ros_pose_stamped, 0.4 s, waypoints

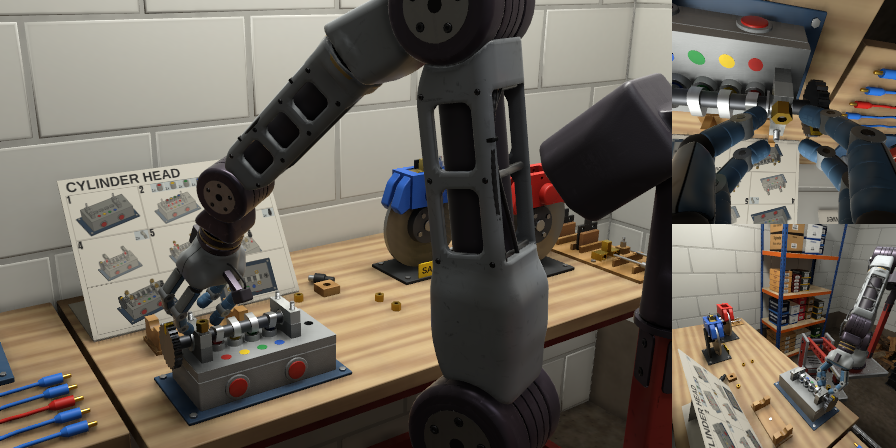R 644 -347 141, 28 -40 -87, 82 57 0, 28, tips 19 -22 146, 18 22 146, -18 22 147, -18 -22 146. Base. Camera 550 650 591, -11 -95 -30, -99 12 -1
pose: {position: {x: 0.6441, y: -0.3472, z: 0.1412}, orientation: {x: 0.448, y: 0.858, z: -0.115, w: 0.224}}
gripper: {position: 0.0282}
thumb: {thumb_x: 0.0185, thumb_y: -0.0224, thumb_z: 0.1464}
index: {index_x: 0.0184, index_y: 0.0217, index_z: 0.1465}
middle: {middle_x: -0.0184, middle_y: 0.0217, middle_z: 0.1467}
ring: {ring_x: -0.0184, ring_y: -0.0217, ring_z: 0.1462}
base: {forward: 0.0000, left: 0.0000, turn_left: 0.000}

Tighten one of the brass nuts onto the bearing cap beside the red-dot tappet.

pose: {position: {x: 0.6466, y: -0.3451, z: 0.1414}, orientation: {x: 0.312, y: 0.916, z: -0.084, w: 0.239}}
gripper: {position: 0.0286}
thumb: {thumb_x: 0.0186, thumb_y: -0.0225, thumb_z: 0.1463}
index: {index_x: 0.0184, index_y: 0.0225, index_z: 0.1461}
middle: {middle_x: -0.0184, middle_y: 0.0214, middle_z: 0.1468}
ring: {ring_x: -0.0184, ring_y: -0.0215, ring_z: 0.1461}
